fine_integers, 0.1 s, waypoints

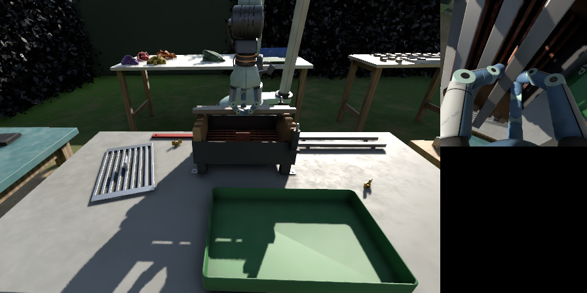R 327 -90 188, -14 2 -99, 98 -14 -14, 11, tips 0 -21 146, 6 8 141, -6 8 141. Base. Camera 996 -228 451, -86 8 -50, 10 99 -2
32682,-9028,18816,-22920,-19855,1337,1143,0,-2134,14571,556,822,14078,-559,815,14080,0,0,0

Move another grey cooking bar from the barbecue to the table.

32693,-8997,19454,-22962,-19756,1397,0,0,439,13176,-1097,-615,12661,1103,-623,12662,23,4,-2
